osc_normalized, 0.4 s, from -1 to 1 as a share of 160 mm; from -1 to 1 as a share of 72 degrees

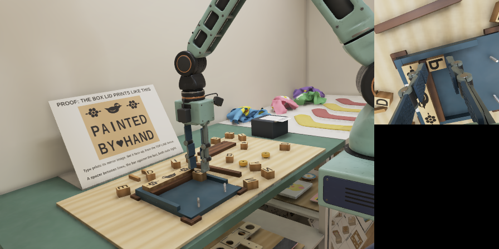R 454 128 72, 0 0 -100, -100 -1 0, 37. Base. Camera -134 728 379, 70 -68 -22, -71 -70 -8

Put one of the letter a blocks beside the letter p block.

[0.292, -0.233, 0.059, 0.000, -0.002, 0.310, 0.30, 0.000, 0.000, 0.000]
